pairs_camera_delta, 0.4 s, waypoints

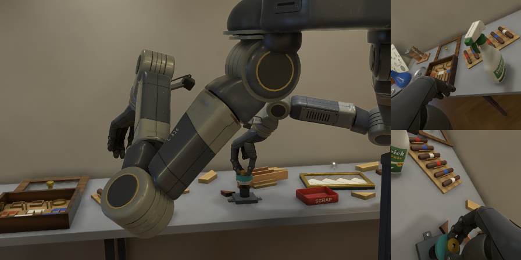R 147 122 1374, 5 98 20, -72 -10 69, 17, tips 16 30 124, 24 61 126, 6 62 125, -10 40 59, -21 40 53. L -129 62 1051, 4 98 19, 60 13 -79, 96, tips 15 12 123, 21 -106 124, 4 -106 125, -13 -107 122, -28 -104 102. Base. Camera 487, -3 -98 -20

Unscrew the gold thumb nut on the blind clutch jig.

R: position x=+0 y=+0 z=+1 rotation rx=-1.8 ry=-42.6 rz=-7.9 grip=-15 thumb thumb_x=-1 thumb_y=+19 thumb_z=-6 index index_x=-2 index_y=-10 index_z=-3 middle middle_x=+0 middle_y=-7 middle_z=-3 ring ring_x=+0 ring_y=+1 ring_z=-1 little little_x=+0 little_y=+1 little_z=-2 | L: position x=+0 y=+0 z=+0 | base forward=+0 left=+0 turn_left=+0.0
